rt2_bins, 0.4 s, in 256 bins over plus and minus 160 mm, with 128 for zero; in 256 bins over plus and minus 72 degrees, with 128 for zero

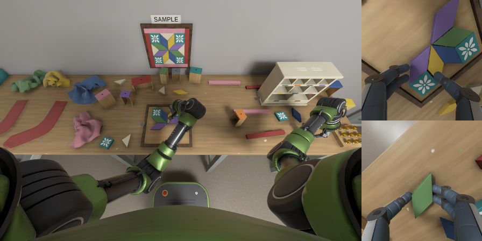R 429 -732 21, 0 0 -100, 52 85 0, 37, tips 0 -27 145, 12 27 147, -12 27 147. L 527 21 51, 16 16 -97, 68 70 22, 48, tips 0 33 145, 12 -32 147, -12 -32 146. Base. Head 0 60. Camera 100 -3 747, 50 0 -87, 0 -100 0

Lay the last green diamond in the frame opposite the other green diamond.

0 128 131 148 128 128 128 210 128 128 128 128 128 128 128 128 128 116 159 138 115 116 164 157 128 128 128 128 128 128 128 128 128 128 128 128 128 128
